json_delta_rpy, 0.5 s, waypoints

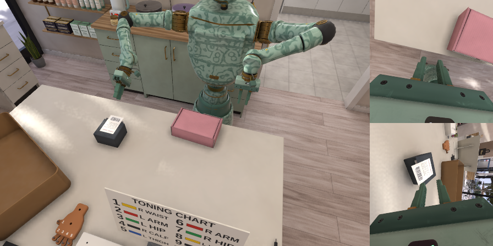R 568 -426 175, 85 0 -52, 52 0 85, 26. L 435 193 182, 26 0 -97, 0 -100 0, 26. Base. Camera 1275 154 938, -63 -19 -76, -29 96 -1

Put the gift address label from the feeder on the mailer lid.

{"right": {"position": {"x": 21.5, "y": 1.0, "z": -84.1}, "rotation": {"roll": 0.1, "pitch": -16.8, "yaw": -0.9}}, "left": {"position": {"x": 0.1, "y": 0.0, "z": 0.0}}}
